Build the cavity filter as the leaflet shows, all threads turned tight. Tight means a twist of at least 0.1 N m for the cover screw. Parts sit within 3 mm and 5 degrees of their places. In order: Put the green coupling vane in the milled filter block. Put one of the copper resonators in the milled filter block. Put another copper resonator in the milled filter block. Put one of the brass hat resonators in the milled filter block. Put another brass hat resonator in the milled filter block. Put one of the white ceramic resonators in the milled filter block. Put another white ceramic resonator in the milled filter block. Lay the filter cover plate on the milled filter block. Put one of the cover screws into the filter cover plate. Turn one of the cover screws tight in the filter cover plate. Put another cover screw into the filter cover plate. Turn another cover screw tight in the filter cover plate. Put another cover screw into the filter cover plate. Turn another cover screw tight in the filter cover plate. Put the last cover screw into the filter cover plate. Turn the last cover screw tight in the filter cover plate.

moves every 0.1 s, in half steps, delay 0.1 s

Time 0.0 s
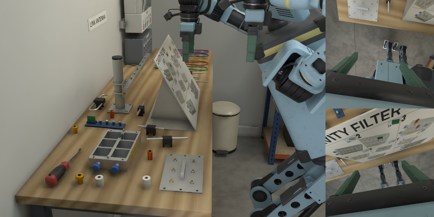C524 R522590560500600500522500597110e554554628 L560568487499600499523501597110e607534429

hold
R507500499 L500494500
R518500496 L500486500
R533500493 L500474500
R550500488 L500460500
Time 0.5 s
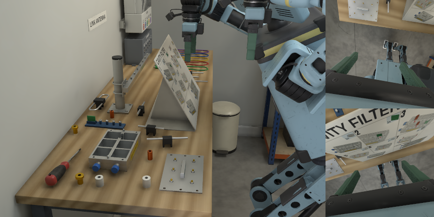C524 R526590559500600500522500597110e554554629 L560565487499600499523501597110e607533430

R550500488 L500460500
R536500492 L502470501
R519500494 L500484500e493498501
hold
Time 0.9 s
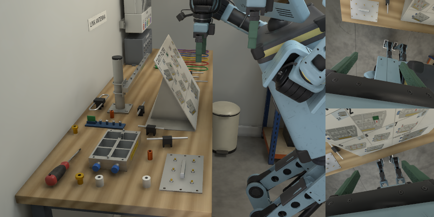C524 R534590557499600500522500597110e555553630 L560558487499600499523501597110e606531431

L498500499
R500500500
hold
B504497495
B514490483
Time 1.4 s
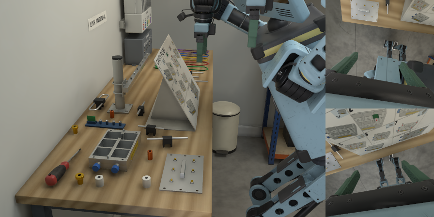C524 R535590557500600500522500597110e555553630 L560558487499600499523501597110e605531432

B526482468
B536474456
B541470451
B540471452
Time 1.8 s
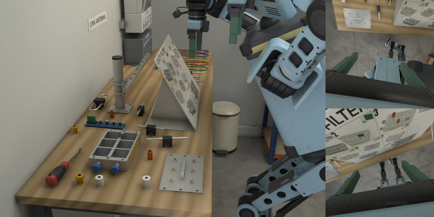C524 R526590578500600500532500595110e554553652 L544559506499600500533501594110e580531449

B533477459
B522485473
B509494489
hold
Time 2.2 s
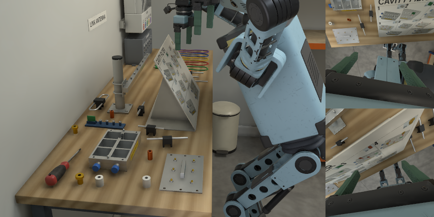C524 R519590602500600499542501591110e555553668 L529559529500600499543501590110e563531464

hold
hold
hold
hold
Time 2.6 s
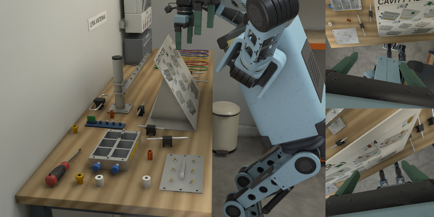C524 R520590600500600500542500591110e555553667 L531558527499600500543501590110e564531463

hold
hold
hold
hold
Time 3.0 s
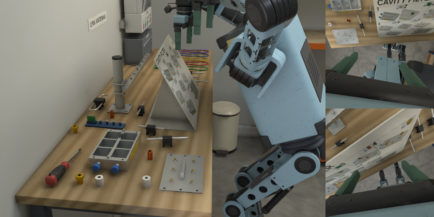C524 R520590600500600500542500591110e555553667 L530558527499600499543501590110e564531463

L496510493500500500460
L492524479501500498460
L485544460501500498460
L478560448500498500460e477566450
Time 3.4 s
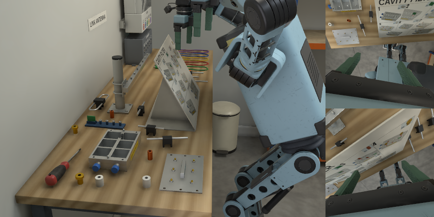C524 R520590601500600500542500591110e555553668 L528564523500600500543500590076e561537458

L472570440500498500460e478580448
L470572439500500500465e493576454
L467572442500500500500e511562464
L464572444499498502500e517556470
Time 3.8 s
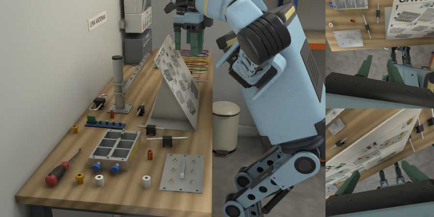C524 R520590600500600500542500591110e555553667 L523578511501600500542499591027e559553448

L459574446e512558474
L455574449500498500500e508552479
L448572451500496500500e508538488
L442570456e504524493
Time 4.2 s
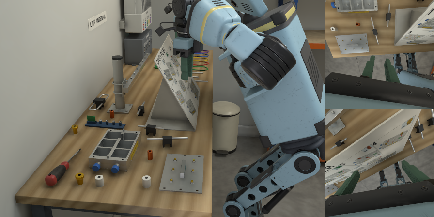C524 R520590601500600500542500591110e555553668 L514594499501600501541499591026e561564443

L437568465498496501500
L429566471499494502500
L420558483499494502500
L412552495499494502500
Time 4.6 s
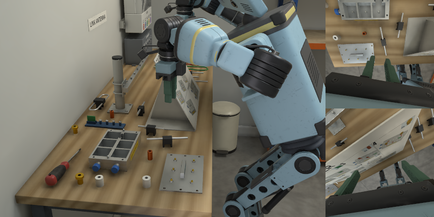C524 R520590601500600500542500591110e555553667 L497610492500600500537500593026e555568443

L408544508500492500500
L407534519500492500500
L409524527499492502500
L416516531499492502500
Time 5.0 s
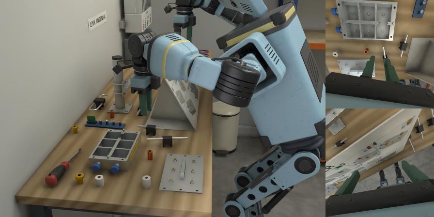C524 R520590601500600500542500591110e555553667 L480618495501600500533500594026e534580447

L438508528
L461502520499496502500e450546527
L483498509e480514513
hold
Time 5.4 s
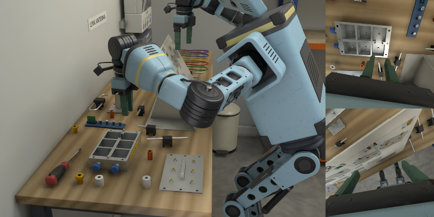C524 R520590601500600500542500591110e555553667 L468620501500600500530500595026e522591453

L501500498500500500500
hold
L498500501
L489502509
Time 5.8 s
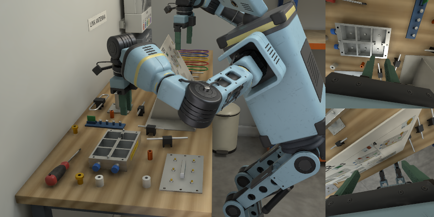C524 R520590601500600500542500591110e555553667 L468620500500600500530500596026e522591453

L477504520500498500500
L459508540500496500500e448538543
L443512558500496500500e435530558
L434512568500494500500e433508564
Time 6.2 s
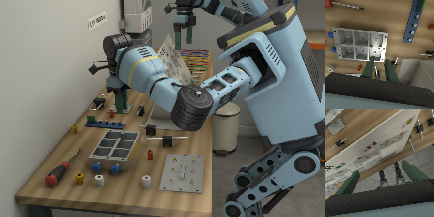C524 R520590600500600500542500591110e555553667 L461621507500600500528500596026e511598462

L431512571500494500500e437496567
L431512571500494500500e442490569
L429514571499494502500e449476566
L429514571499494502500e452468569
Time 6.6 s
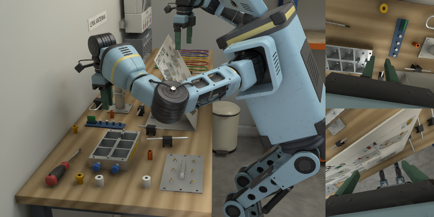C524 R520590600500600500542500591110e555553667 L444624524501600500523500597026e498595478

L430516567499494502500e457480575
L436528562502494501500e463496575
L447540553502494501500e473506565
L468542530
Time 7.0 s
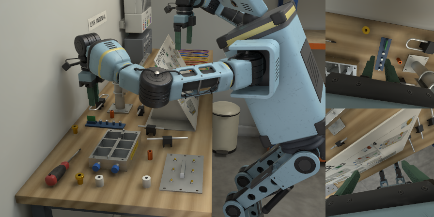C524 R520590601500600500542500591110e555553667 L432629536501600500519500598026e490593494

L489536509
L498522499
hold
hold
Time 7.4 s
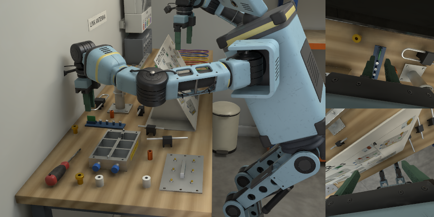C524 R520590600500600500542500591110e555553667 L429635539500600500518500598026e490595495

hold
L502514499
L502528499
L501534498
